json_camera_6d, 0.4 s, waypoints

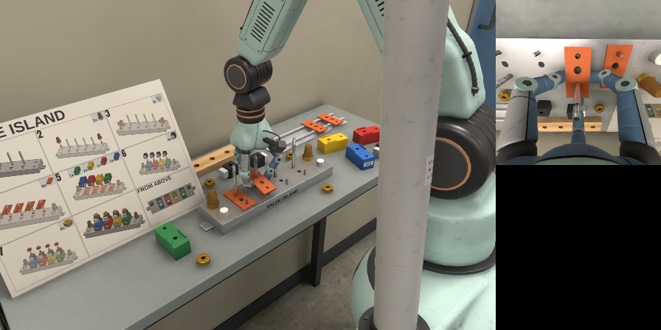R 15 27 943, 5 85 52, -99 13 -11, 35, tips 0 -28 146, 23 13 146, -19 11 144. Base. Camera 586, -3 -84 -54
{"arm": {"position": [0.015, 0.027, 0.943], "rotation": [0.161, 0.509, -0.846, -0.986, 0.130, -0.109], "gripper": 0.035, "thumb": [0.000, -0.028, 0.146], "index": [0.023, 0.013, 0.146], "middle": [-0.019, 0.011, 0.144]}, "base": [0.000, 0.000, 0.000]}

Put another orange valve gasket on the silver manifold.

{"arm": {"position": [0.016, 0.037, 0.949], "rotation": [0.160, 0.511, -0.844, -0.986, 0.129, -0.109], "gripper": 0.017, "thumb": [0.000, -0.019, 0.144], "index": [0.012, 0.008, 0.143], "middle": [-0.014, 0.009, 0.143]}, "base": [0.000, 0.000, 0.000]}
